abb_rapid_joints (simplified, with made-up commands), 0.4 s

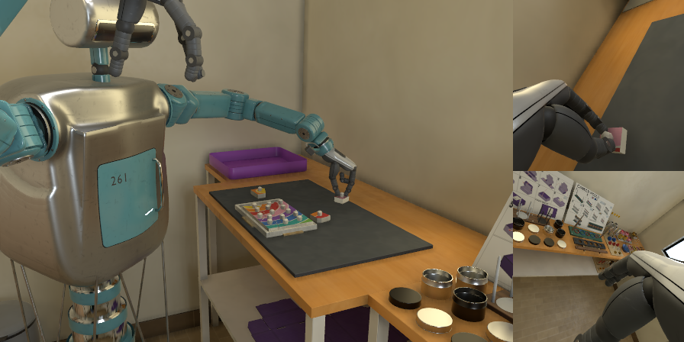R joints 123 53 -55 93 83 -115 36, 467 -322 474, 0 0 -100, 100 0 0, 96, tips 15 -12 123, 21 106 124, 4 106 125. L joints 61 83 -64 96 60 -49 42, 509 529 72, 0 0 -100, -94 -33 0, 2, tips 15 -34 125, 16 -57 126, 7 -44 66. Torso joints 271. Base. Camera 810 -779 496, -40 88 -26, 91 41 0
T_ROB_R: MoveAbsJ [122.9,52.6,-55.0,93.1,82.8,-114.7,36.5], v10, fine, tool0;
T_ROB_R: g_MoveTo 96.0;
T_ROB_R: Set_thumb [15.0,-12.0,123.1];
T_ROB_R: Set_index [21.2,105.6,124.3];
T_ROB_R: Set_middle [4.0,106.3,125.3];
T_ROB_L: MoveAbsJ [61.4,83.2,-63.8,95.7,60.3,-49.1,42.3], v10, fine, tool0;
T_ROB_L: g_MoveTo 2.1;
T_ROB_L: Set_thumb [15.2,-33.7,124.6];
T_ROB_L: Set_index [15.8,-57.4,125.7];
T_ROB_L: Set_middle [6.7,-44.2,66.1];
Set_torso [270.6];
Set_base [0.0,0.0,0.0];

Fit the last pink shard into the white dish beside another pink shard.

T_ROB_L: MoveAbsJ [58.9,93.8,-63.7,119.2,47.6,-68.9,83.6], v300, fine, tool0;
T_ROB_L: g_MoveTo 0.0;
T_ROB_L: Set_thumb [16.3,-42.3,122.2];
T_ROB_L: Set_index [17.2,-49.4,123.4];
T_ROB_L: Set_middle [6.7,-44.2,63.7];
